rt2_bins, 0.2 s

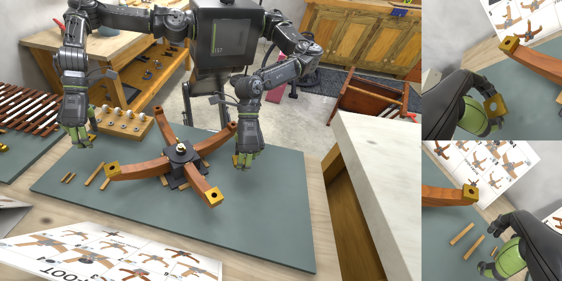R 402 -555 922, -2 0 -100, 97 -24 -2, 54, tips 15 12 124, 24 81 126, 6 81 126, -10 40 65, -21 39 59. L 581 -116 898, 1 0 -100, -98 18 -1, 35, tips 15 -21 124, 24 -71 125, 7 -71 125, -10 -41 58, -22 -41 53. Base. Camera 922 -345 1385, -65 24 -72, 28 96 7

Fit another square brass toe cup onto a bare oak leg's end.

0 115 121 128 128 128 157 111 128 128 128 128 128 128 128 128 128 128 128 128 128 128 128 100 134 147 128 129 147 202 128 128 128 128 128 128 128 128 128 128 127 127 128 127 127 128 128 128
